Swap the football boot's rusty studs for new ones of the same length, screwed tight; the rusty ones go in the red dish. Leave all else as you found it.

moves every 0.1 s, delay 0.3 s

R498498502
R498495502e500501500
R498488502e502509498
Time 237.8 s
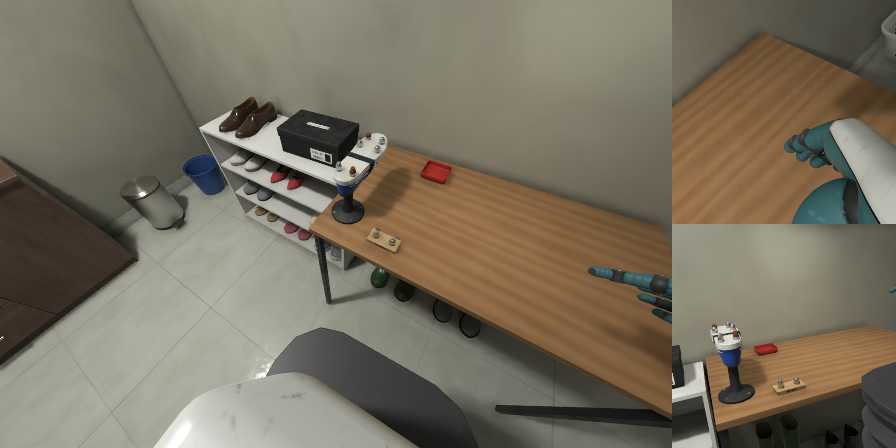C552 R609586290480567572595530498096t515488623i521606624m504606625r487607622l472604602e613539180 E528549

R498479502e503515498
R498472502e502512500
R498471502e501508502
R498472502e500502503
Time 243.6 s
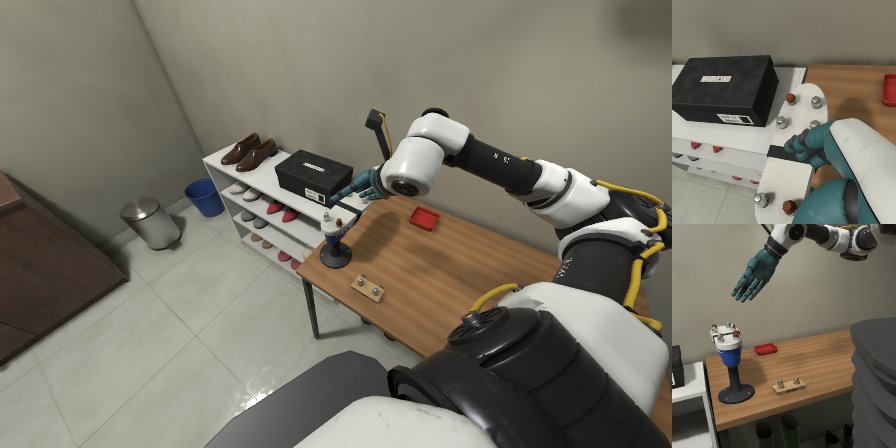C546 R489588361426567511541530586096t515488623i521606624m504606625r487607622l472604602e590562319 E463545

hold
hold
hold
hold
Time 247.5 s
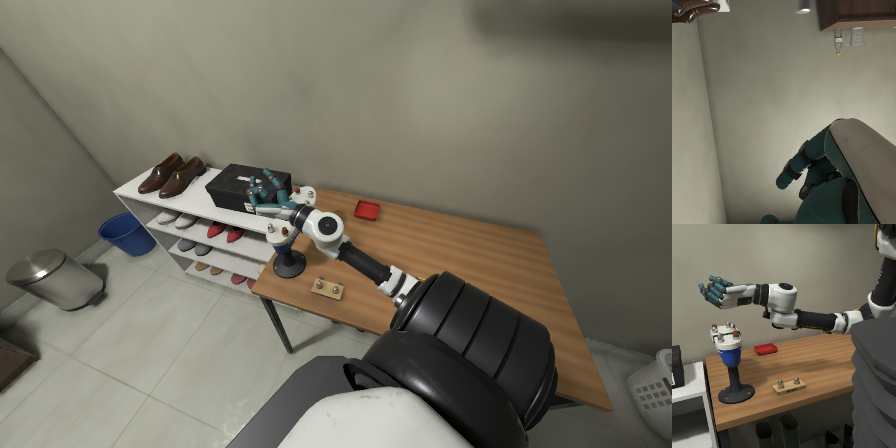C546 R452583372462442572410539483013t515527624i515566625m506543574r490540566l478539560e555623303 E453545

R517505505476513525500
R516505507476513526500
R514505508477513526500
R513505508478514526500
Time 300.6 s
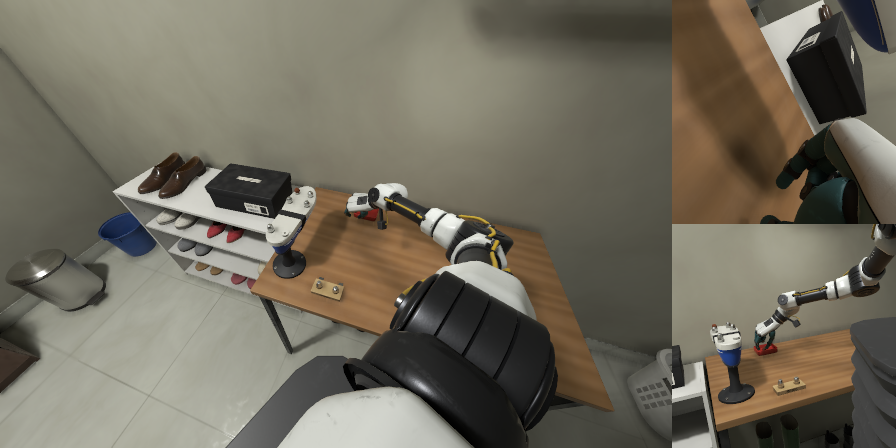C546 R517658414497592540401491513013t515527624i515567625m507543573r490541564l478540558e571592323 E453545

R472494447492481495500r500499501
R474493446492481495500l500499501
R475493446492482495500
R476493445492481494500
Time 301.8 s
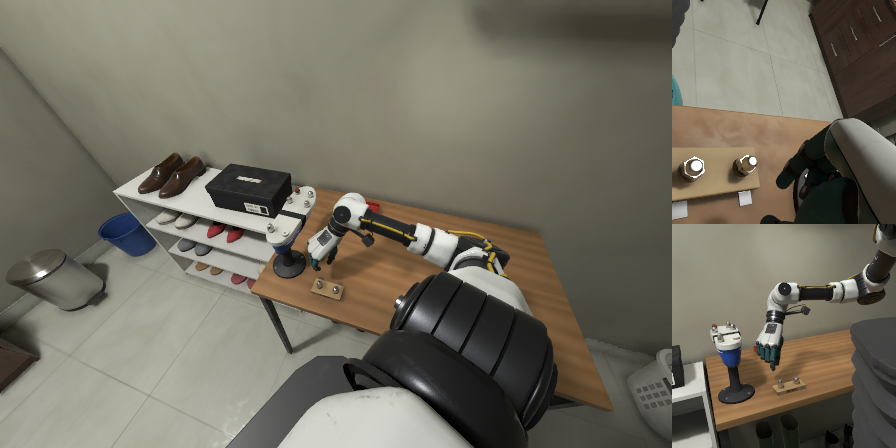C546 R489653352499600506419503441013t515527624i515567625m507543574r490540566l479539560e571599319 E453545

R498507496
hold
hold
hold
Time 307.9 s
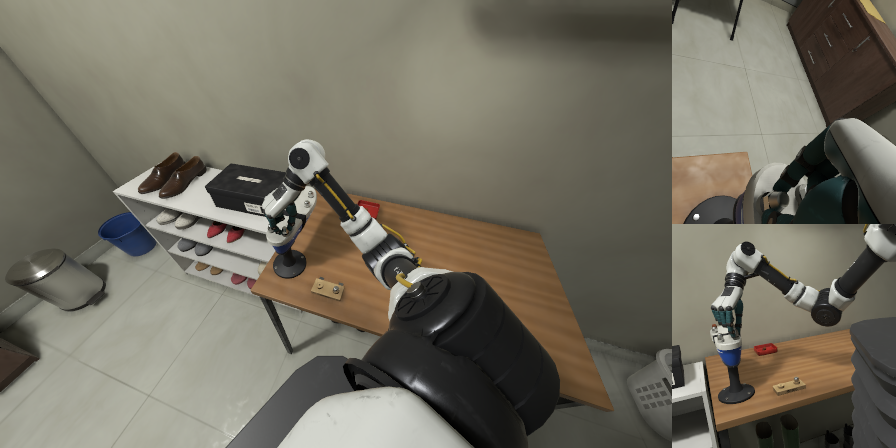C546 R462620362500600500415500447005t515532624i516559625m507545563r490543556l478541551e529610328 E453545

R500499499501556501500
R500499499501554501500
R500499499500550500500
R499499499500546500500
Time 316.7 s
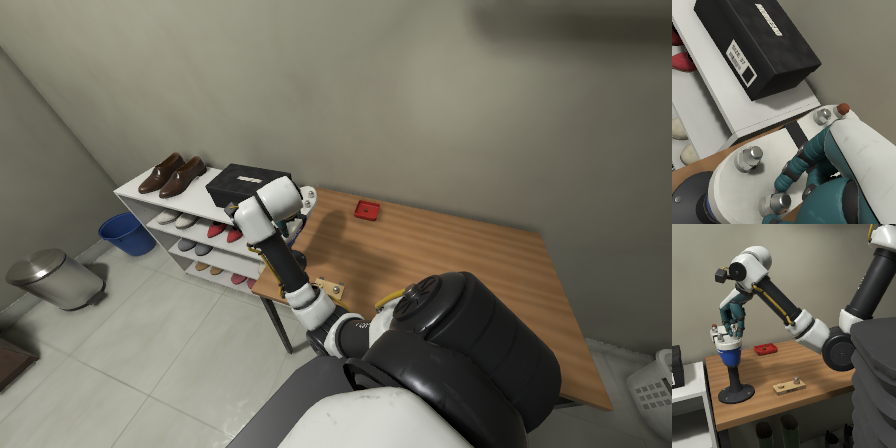C546 R462621362500600500468500595012t514528624i516564625m507544567r490540560l478540554e498628293 E453545

R500498497499455501500m499500502
R500499497499454500500m500500502r500500502l500500502
R499499498499449500500m500500502
R499498499499446501500t500503501i500496500m500501502l501499502
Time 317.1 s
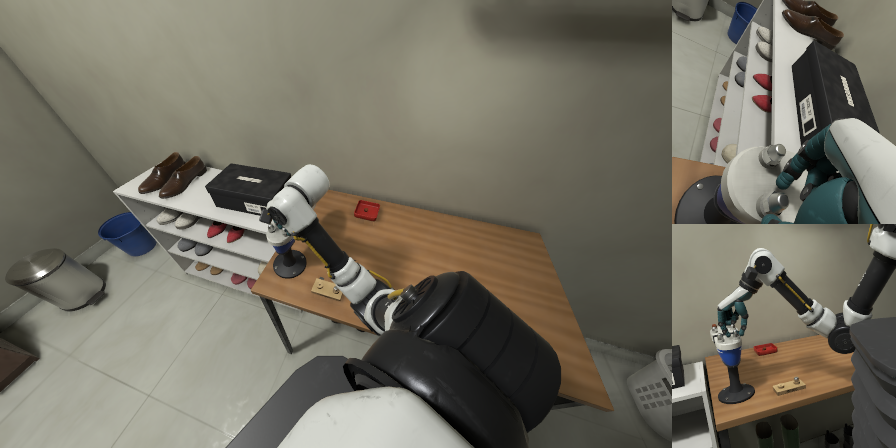C546 R462620362501600501419500558013t515527624i515567625m506543571r491541564l478540557e523626308 E453545

R499497500499453501500
R499497499499464501500i500495500
R499498499499479501500t500505500i500496500
R499498499t501504499i501496499
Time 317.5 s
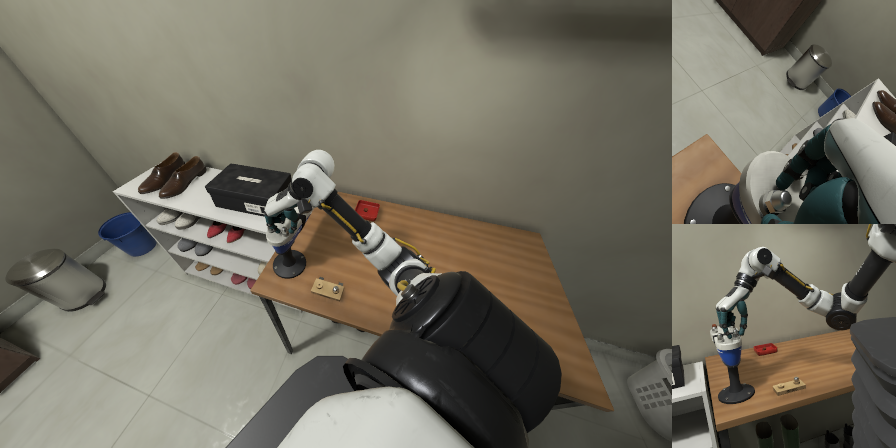C546 R462621362501600501400501493011t515528624i515565625m506543574r491541565l479539559e538614322 E453545

R500498499t501510497i501491497m500500498r499500498l500501498
Rt501515495i502487495m500500497r499500497l501500497
Rt501515495i502487495m500500497
Rm500500497r500500497l501500497
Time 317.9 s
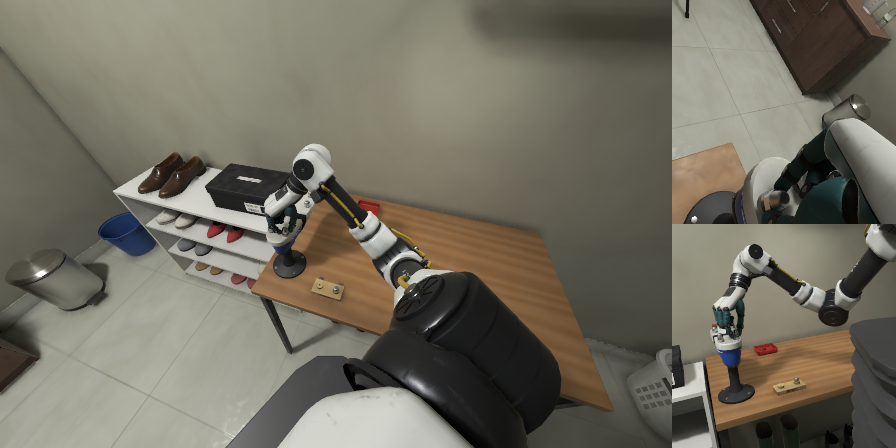C546 R462620362500600500405500469006t515531625i516561625m506544574r491541566l479539560e536611326 E453545

Ri502487496m500500497r500500497
R500497498m500500497l500500498
Rm500500497r500501497l500500498
hold
Rm500500497r500501497l500501498
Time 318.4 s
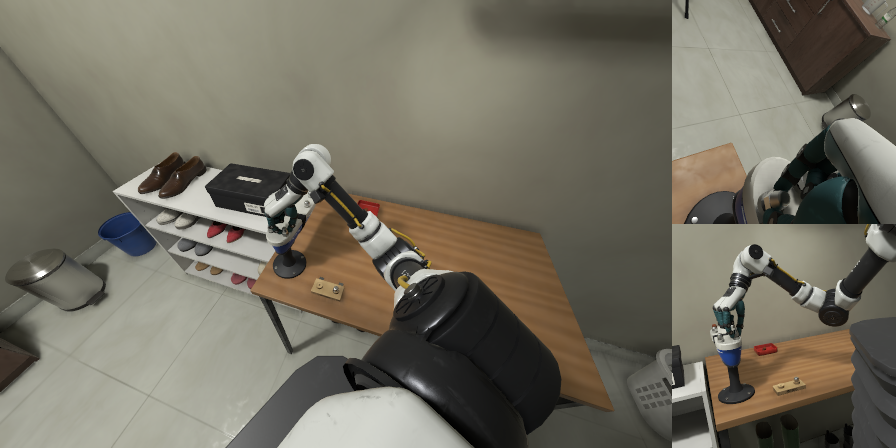C546 R462621362500600500405500469004t515533624i516560624m506544570r490540561l479539556e535611326 E453545

hold
hold
R500498498500523499500t502515495m500500497r500501498l500501498
R500498498500546499500
R500497498501554500500
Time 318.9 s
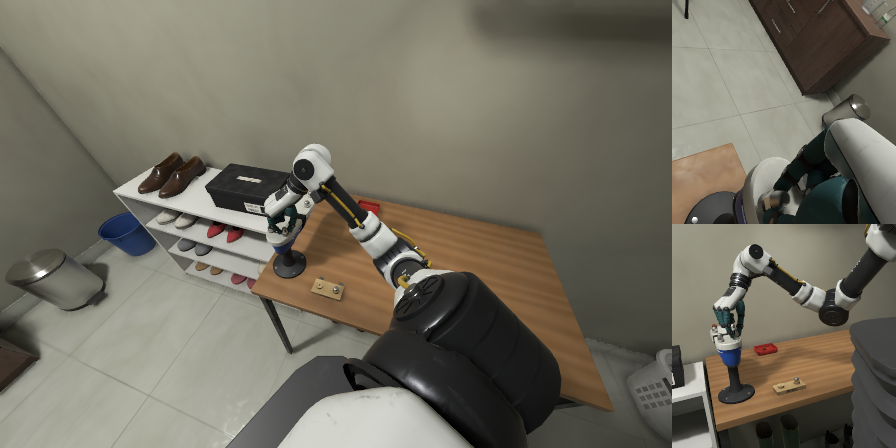C546 R462620361500600500405500469004t515533624i516560625m506544566r490541558l478540553e536611326 E453545

R499497498501552501500
R499497498501549500500
R499497499501546500500
R499498499500545500500
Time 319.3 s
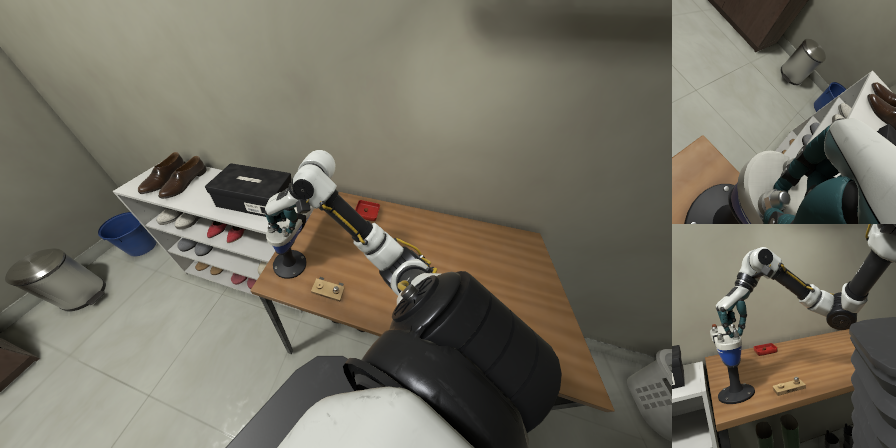C546 R462620361500600499401501515004t514533624i516560625m507545563r490542556l478541551e539615321 E453545

R499497498500545499500
R499497498500545499500
R499498498500546499500t504515495m500501500r500501500l500501500
R499498498500550499500
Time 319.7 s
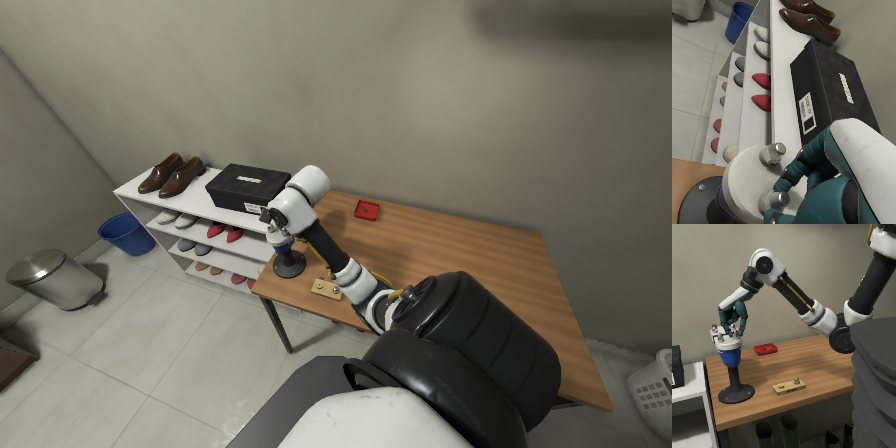C546 R462620362499600500436499577004t514533624i516559625m507544563r490542556l478541551e513629301 E453545

R499497498500554498500t504512497i502490497
R499497498500548498500t501504499i501496499m500499500
R498497498500535499500t499499500i500501500r500499500l500499500
R499498499500502499500t499497500i499502500
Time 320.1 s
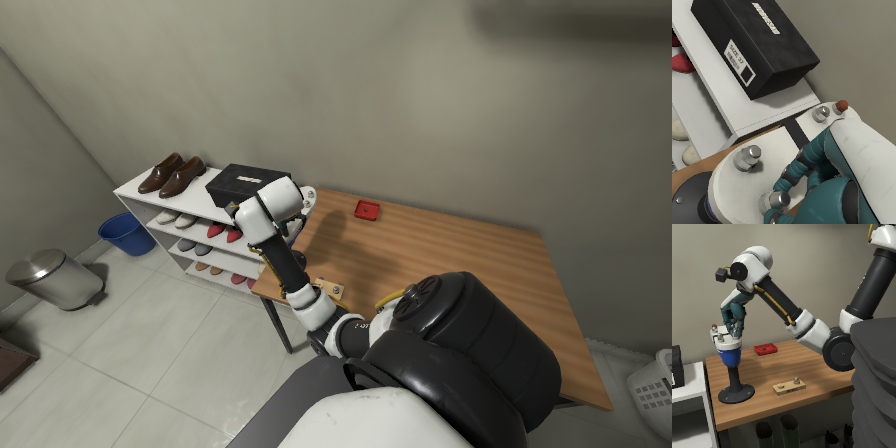C546 R462621362499600500496500600005t514533624i516560625m507545563r490543556l478542551e492626289 E453545

R499498499500468499500t500495500i499504500
R501499498500450499500
R501498498501447500500t501498500i500503500m500500502r500499502l501500501
R500498499500449500500t501499500i500502500m500498504r500499504l501499504
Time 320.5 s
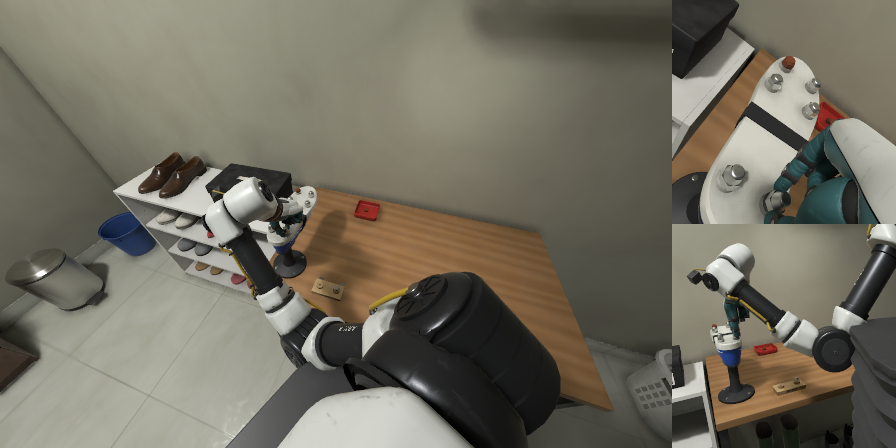C546 R462620362500600500523500597008t513530624i515562625m507544563r490542556l478541551e490626289 E453545

R499498499500453500500m500499507r499501505l501499503
R499498498500455500500t501499500i500501500m500500504r500499506l501499505
R499499498500456501500m500500503l500500503
R499499497499456501500m500500502r500498503l500500503
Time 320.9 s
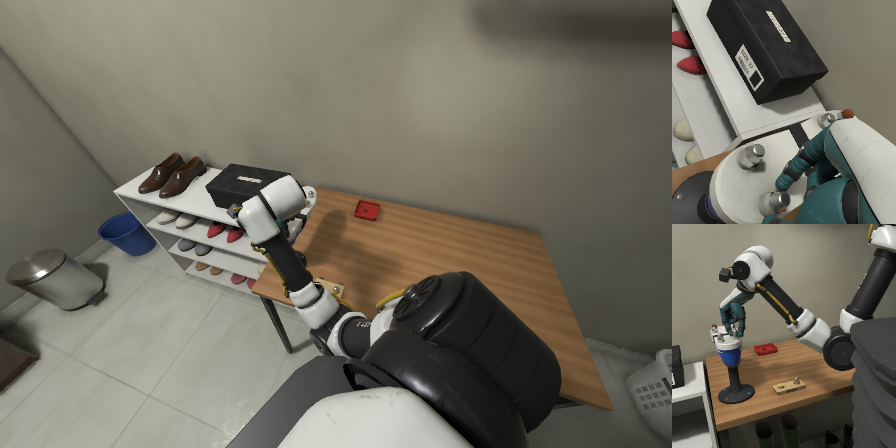C546 R462620362500600500462500593012t514528624i515565625m507544565r490541558l478541552e503629295 E453545

R500499497499455500500r500500502
R500498498499451500500m500500502r500500502l500500502
R499498499499449500500m500500502
R499498499499445501500m499500502
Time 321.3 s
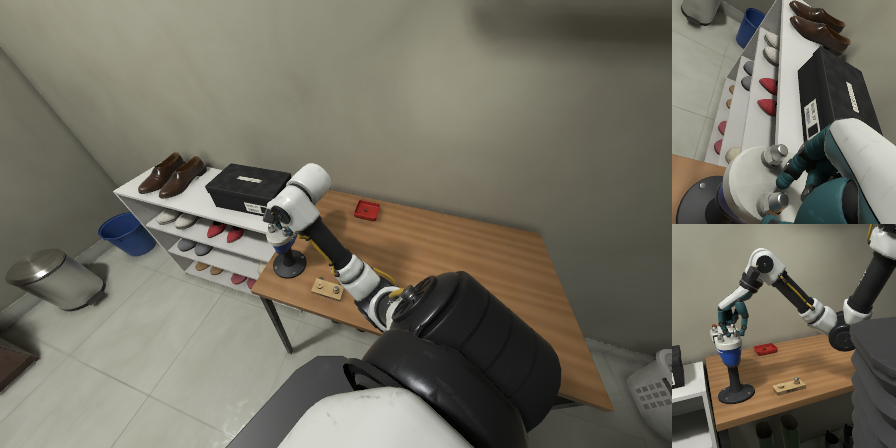C546 R462620362501600501412500548013t515527624i515567626m507543570r490540564l478540557e533621315 E453545

R499498499499445501500t500504500i500495500m499501503r500500501l501499501
R499498499499459501500
R499498499499477501500i500495500m500501502
R500498499500494500500t500503501i500496500
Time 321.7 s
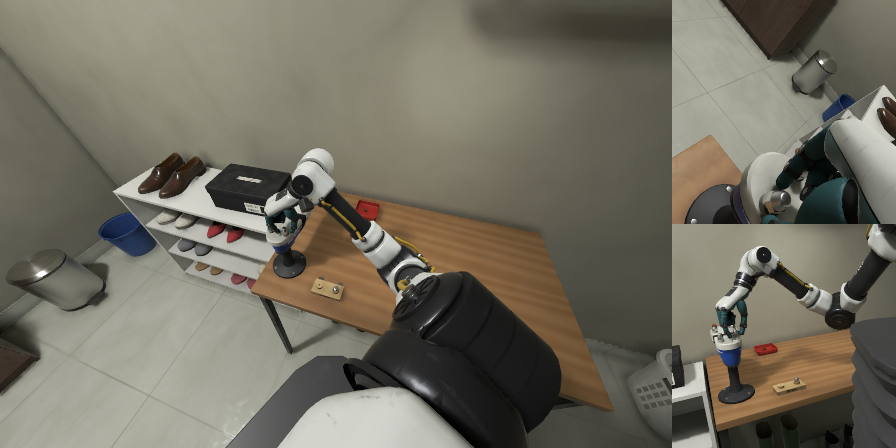C546 R462620361501600501401501488013t515527624i515567626m507543572r490540566l478540559e537613324 E453545

R500498499500507500500t500501500i500497499
R500498499500527500500t501506498i501493497m500500498r500501498l500500499
R500499499500546500500t501511496i502488496m500500497r500500497l500500497
R501499498500555500500t502513496i502487496
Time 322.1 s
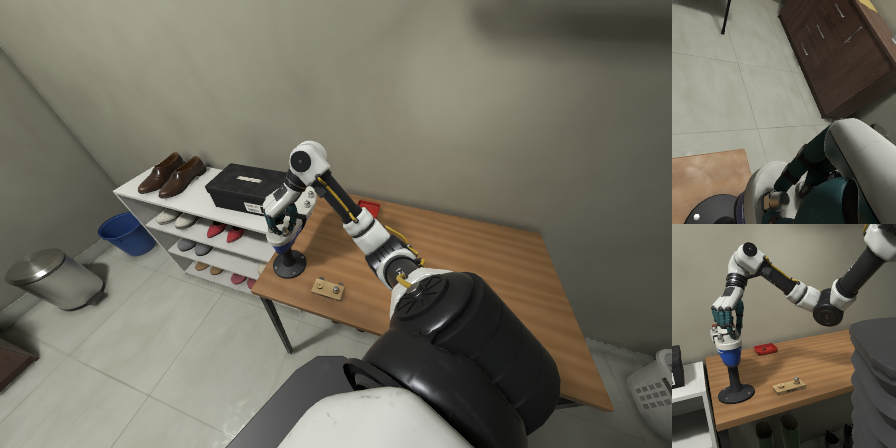C546 R462620361500600500412500453007t515530625i515561626m506544574r490540566l479539560e532610327 E453545

R500498498500556501500m500500497r500500497l501500497
R500498498500552501500t503513496i503486495m500500497r500500497l501501497
R499498498501548500500m500500497
R499498498501545499500i502486495m500500497r500500497l500500498
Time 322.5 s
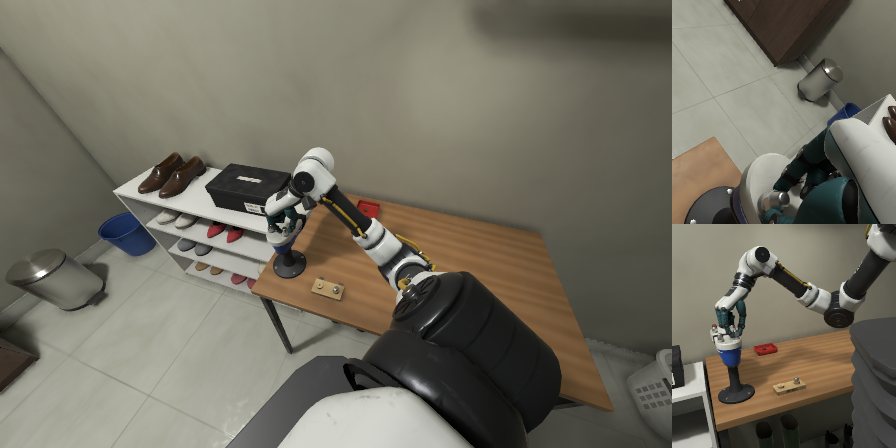C546 R462620362500600500401500512004t514532623i516560625m506544572r490540563l479539557e539616320 E453545

R499498498500544499500m500500497r500500497l500500498
R499498498500544499500
R499498498500545499500m500500497r499501498l500501498
R500498497500548499500
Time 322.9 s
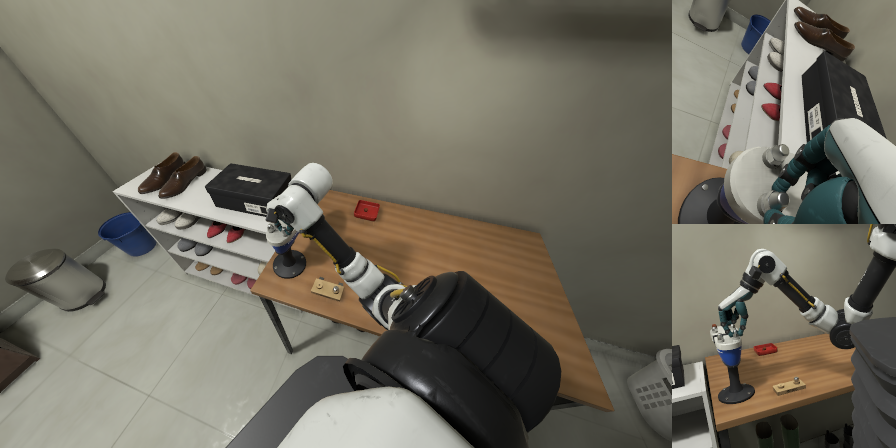C546 R462620362499600500423499564004t514532624i517559625m506544568r491540561l479540554e524626308 E453545

R499498497500550499500t503511497i502490496r500501499
R499498497500545499500t501504499i501496499m500500501r501500500
R498498497500533499500t500499500i500501500r501499501l500499501
R499498498500501499500t500496500i499502500r500499501
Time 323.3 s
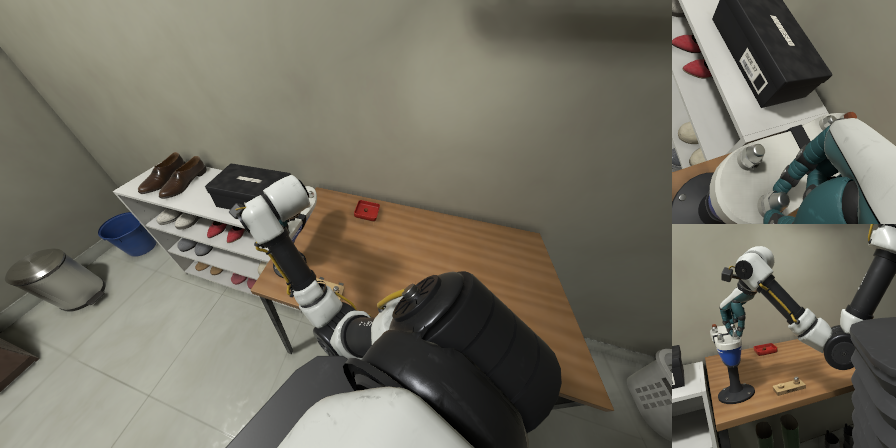C546 R462620362499600500475500597004t514532624i516559625m506544565r490541558l479540552e499628293 E453545

R499498499499467499500t500495500i499503499
R500499499500451499500
R501498498500450500500t500499500i500502500
R500498498500453500500t501500501i500503501m500499503r500500503l500500502
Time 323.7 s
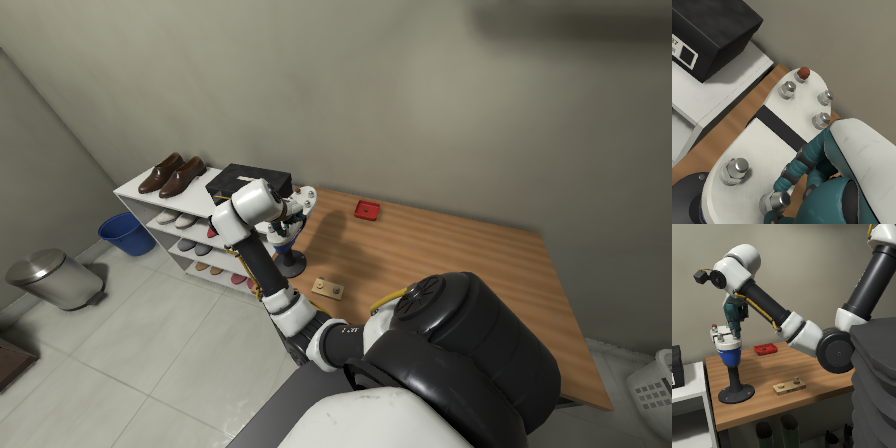C546 R462620362499600500508500600008t513530624i515561625m506544566r491540558l478540553e493627290 E453545

R499498498500455500500i500503501m500499505r500500504
R498498498500455500500m500500505r500499503l500500504
R499498497500455500500t501500500m500500505r500500502
R499498497499455501500i500501500m500500502r500500502l500500503
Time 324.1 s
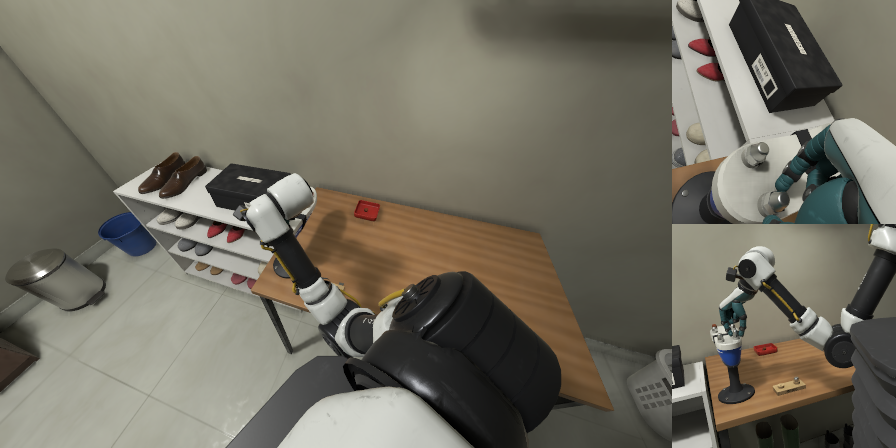C546 R462620362500600500452500588012t513527624i515564625m506544567r491540559l478540553e507629298 E453545

R499499497499453501500m500500502
R499499498499448500500m500500502r500500502l500500502
R499498499499445500500t501504500i500496500r499501503l501499502
R499497500499450501500t500505500i500495500
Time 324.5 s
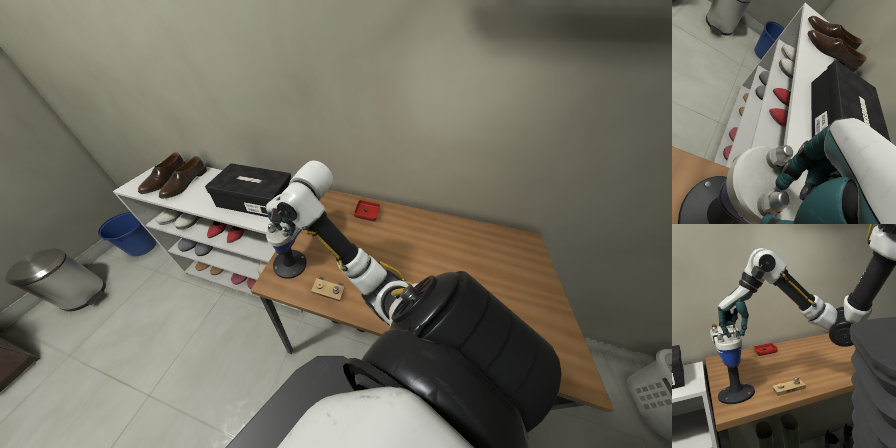C546 R462620362501600501410500544012t515527624i515566626m507543573r491539563l478540557e532622314 E453545

R499497500499460501500t500505500i500495500
R499498499499475501500t500501499i500498499
Rt500505498i500495498m500500499r500500499l500501499
Rt501511497i501490497m500500497r500500497l500500497
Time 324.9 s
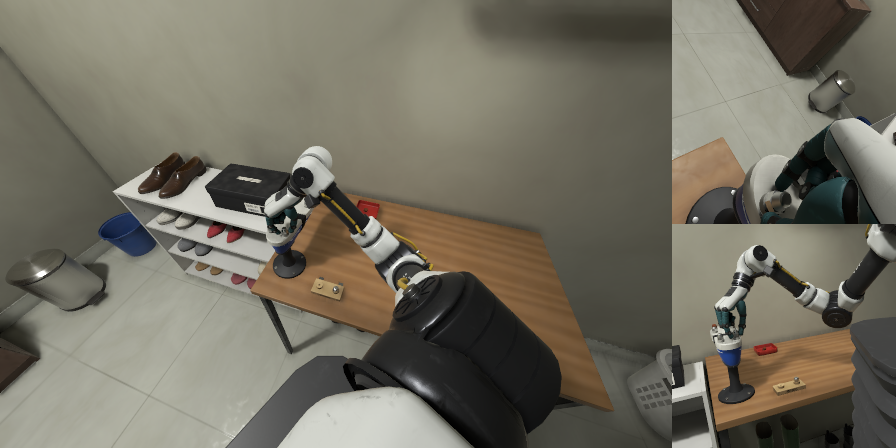C546 R462620361501600501403501476009t515530624i516564626m507543574r490540566l479539560e536612325 E453545

Rt501515496i502487496l501500497
Rm500500497r500500497l501500497
R499498499500509500500t501515496i502487496m500500497r500500497l501501497
R500498499500530500500m500500497
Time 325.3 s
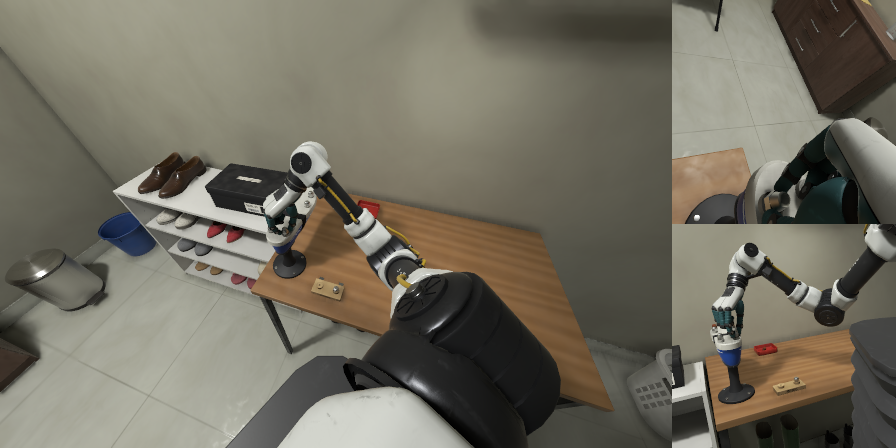C546 R462620361500600500411500455005t515532624i516560624m507543573r490540565l479539559e532610327 E453545

R500498499501549500500m500500497r500500497l500500498
R500498498501556500500m500500497r500501497l500500498
R499498498500555500500
R499498499500551501500t502512496i502489496m500500497r500501497l500501498
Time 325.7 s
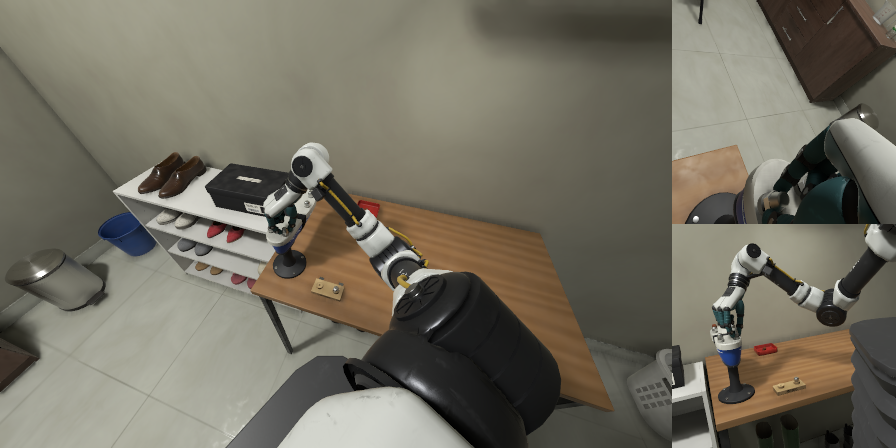C546 R462620361500600499405500470004t515532624i516559625m507543570r490540561l479540555e536611326 E453545

R499499499501547500500t503511496i502490496m500500497l500501498
R499499499501544499500t502510497i501491497m500500497r500501498
R499498499500544499500t501511497i501491497m500501498l500501499
R499498498499544499500t502514496i502488496r500501499
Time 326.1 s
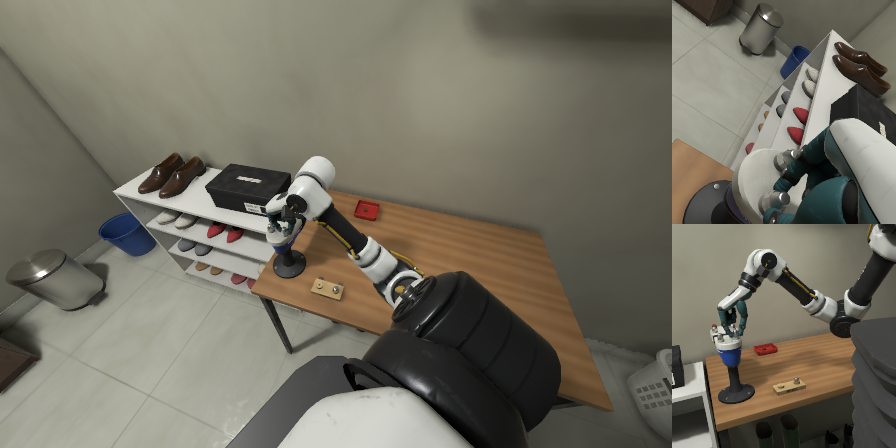C546 R462620362499600500413499549004t515532624i516559625m507544566r490541558l478540552e529624311 E453545

R499499498500546499500t502515495m500501499r500501499
R499498498500548499500t502516495i502486495r499502499
R499498498500548498500t502510497i501491497r500501500
R499498498500542498500t500502499i500498499r500499500
